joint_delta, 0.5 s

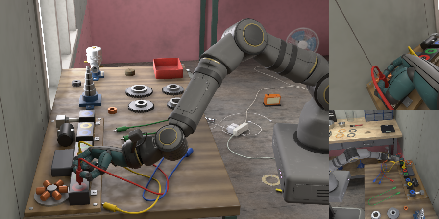R joints -5 56 40 87 40 -49 20, 642 313 75, 64 67 -38, 72 -69 0, 3, tips 15 27 90, 15 48 92, 6 38 53. Torso joints 504. Camera 371 1163 645, 9 -90 -43, -100 -9 0

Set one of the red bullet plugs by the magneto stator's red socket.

R484514487487495488484497t501508497i502491495m500500501
